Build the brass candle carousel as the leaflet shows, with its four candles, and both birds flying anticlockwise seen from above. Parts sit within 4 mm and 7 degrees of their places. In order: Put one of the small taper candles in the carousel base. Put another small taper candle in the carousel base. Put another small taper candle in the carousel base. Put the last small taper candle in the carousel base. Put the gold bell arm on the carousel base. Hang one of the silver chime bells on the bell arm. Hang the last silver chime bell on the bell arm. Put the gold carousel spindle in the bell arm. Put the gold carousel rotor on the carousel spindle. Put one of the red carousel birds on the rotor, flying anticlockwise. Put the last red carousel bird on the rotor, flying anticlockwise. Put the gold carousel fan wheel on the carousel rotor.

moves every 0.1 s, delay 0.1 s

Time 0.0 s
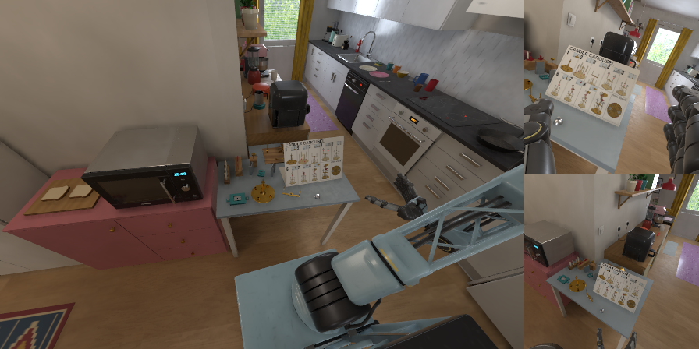C547 R650669382458507591587475542152t500408676i530590678m500590678r470590678e639557305

hold
Ri500503499r500503499
Ri500513494r500513494
Ri500520490r500520490
Ri500528482r500528482
Ri500522485r500522485
Ri500515489r500515489
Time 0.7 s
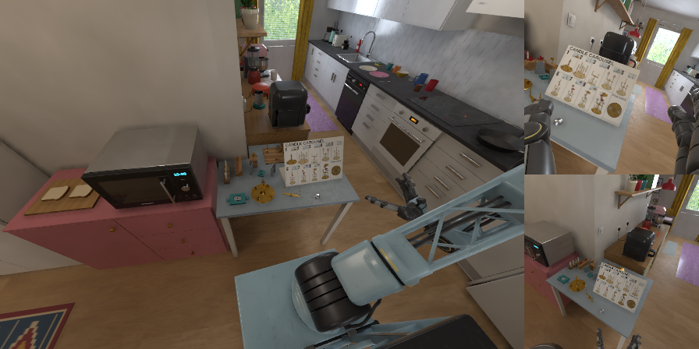C547 R650669382458507591587475542152t500407676i530614666m500590678r470614666e639557305

Ri500507494r500507494
hold
Ri500502498r500502498
R500499500i500504496r500504496
R500496500e500497500
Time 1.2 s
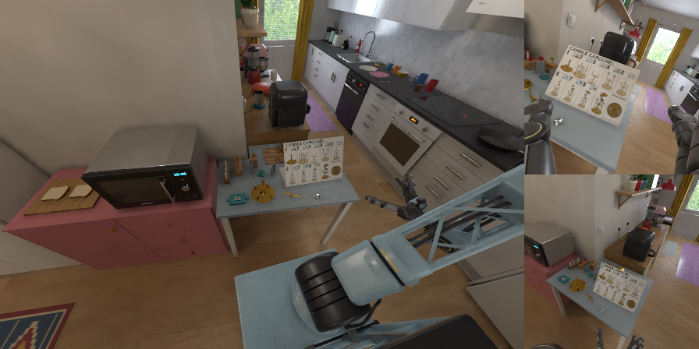C547 R650669382458507591587475542152t500407676i530622660m500590678r470622660e639557305

R500493500e500493500
R500489500e500489500
R500486500e500486500
R499483500e500482500
R499479500e500479500
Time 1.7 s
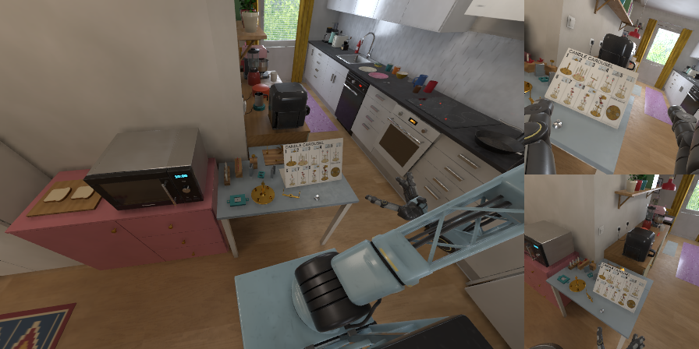C547 R650669382458507591587475542152t500407676i530622659m500590678r470622659e639557305

R500476500e499477500
R500473500e497475500
R500475500e498476500
R500476500e499477500
R500478500e500478500
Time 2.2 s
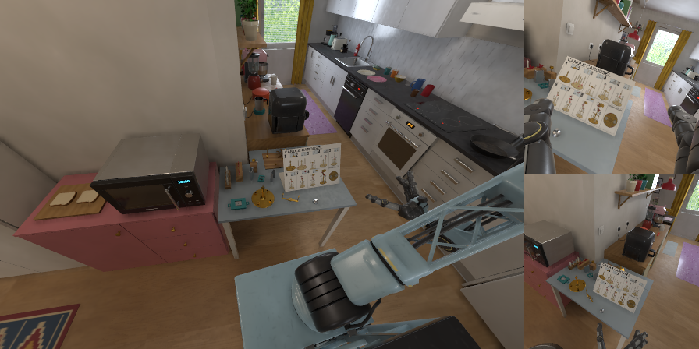C547 R650668382458507591587475542152t500407676i530622659m500590678r470622659e639556305

R500479500e500479500
R499480500e501480500
R500479500e501479500
R500478500e501478500
R500477500e500477500
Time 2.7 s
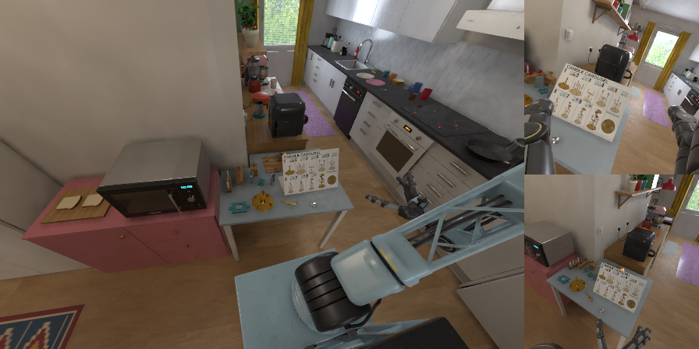C547 R650668382458507591587475542152t500407676i530622659m500590678r470622659e639557305

R499476500e499477500
R500477500e499477500
R500478499e500479500
R500479499e501479500
R500478500e500478500
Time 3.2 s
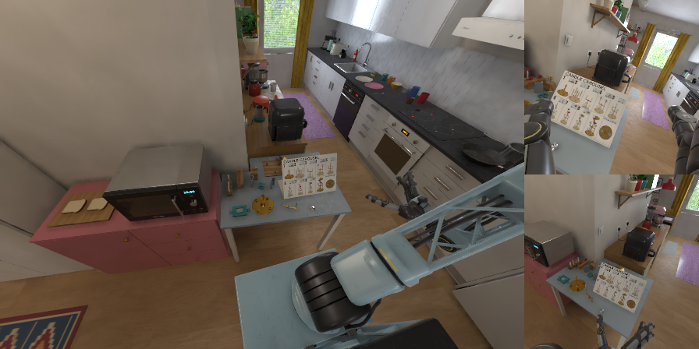C547 R650667382458507591587475542152t500407676i530622659m500590678r470622659e638556304

R499477500e500478500
R499478500e500478500
R500478500e501478500
R500477500e501477500
R500476500e500476500
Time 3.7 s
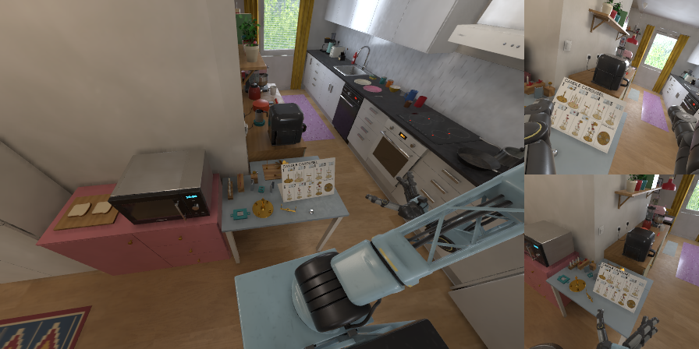C547 R650668382458507591587475542152t500407676i530622659m500590678r470622659e638557305

R499477500e500477500
R500478500e500478500
R500477500e500478500
R500478500e500478500
R500477500e500478500
